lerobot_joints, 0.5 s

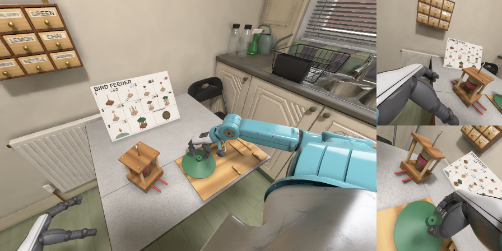R joints -16 62 7 115 56 -48 5, 402 -400 832, 0 -1 -100, 96 27 0, 39, tips 15 20 124, 21 74 125, 4 74 125. L joints 11 18 -22 117 40 -52 46, 454 32 895, 0 -82 -57, -100 0 0, 96, tips 15 12 123, 21 -106 124, 4 -106 125. Torso joints 304. Base. Head -45 41. Camera 129 -60 1369, 54 -54 -65, -70 -71 0
{"right_j1.pos": -16.4, "right_j2.pos": 62.5, "right_j3.pos": 6.9, "right_j4.pos": 115.5, "right_j5.pos": 55.5, "right_j6.pos": -48.0, "right_j7.pos": 5.3, "right_grip.pos": 41, "right_thumb_x.pos": 15.3, "right_thumb_y.pos": 19.6, "right_thumb_z.pos": 124.5, "right_index_x.pos": 21.2, "right_index_y.pos": 74.0, "right_index_z.pos": 125.3, "right_middle_x.pos": 3.9, "right_middle_y.pos": 74.1, "right_middle_z.pos": 125.0, "left_j1.pos": 10.9, "left_j2.pos": 18.2, "left_j3.pos": -22.0, "left_j4.pos": 116.8, "left_j5.pos": 39.6, "left_j6.pos": -52.0, "left_j7.pos": 46.4, "left_grip.pos": 100, "left_thumb_x.pos": 15.1, "left_thumb_y.pos": 12.0, "left_thumb_z.pos": 123.1, "left_index_x.pos": 21.2, "left_index_y.pos": -105.7, "left_index_z.pos": 124.2, "left_middle_x.pos": 4.1, "left_middle_y.pos": -106.2, "left_middle_z.pos": 125.3, "t1.pos": 304.2, "forward.pos": 0.0, "left.pos": 0.0, "turn_left.pos": 0.0, "pan.pos": -44.8, "tilt.pos": 40.5}

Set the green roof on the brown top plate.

{"right_j1.pos": -14.2, "right_j2.pos": 60.5, "right_j3.pos": 3.3, "right_j4.pos": 113.1, "right_j5.pos": 53.8, "right_j6.pos": -46.8, "right_j7.pos": 4.7, "right_grip.pos": 38, "right_thumb_x.pos": 15.3, "right_thumb_y.pos": 21.6, "right_thumb_z.pos": 124.5, "right_index_x.pos": 21.2, "right_index_y.pos": 73.0, "right_index_z.pos": 125.3, "right_middle_x.pos": 3.9, "right_middle_y.pos": 73.1, "right_middle_z.pos": 125.0, "left_j1.pos": 10.9, "left_j2.pos": 18.2, "left_j3.pos": -22.0, "left_j4.pos": 116.8, "left_j5.pos": 39.6, "left_j6.pos": -52.0, "left_j7.pos": 46.4, "left_grip.pos": 100, "left_thumb_x.pos": 15.1, "left_thumb_y.pos": 12.0, "left_thumb_z.pos": 123.1, "left_index_x.pos": 21.2, "left_index_y.pos": -105.7, "left_index_z.pos": 124.2, "left_middle_x.pos": 4.1, "left_middle_y.pos": -106.2, "left_middle_z.pos": 125.3, "t1.pos": 304.2, "forward.pos": 0.0, "left.pos": 0.0, "turn_left.pos": 0.0, "pan.pos": -44.7, "tilt.pos": 40.6}
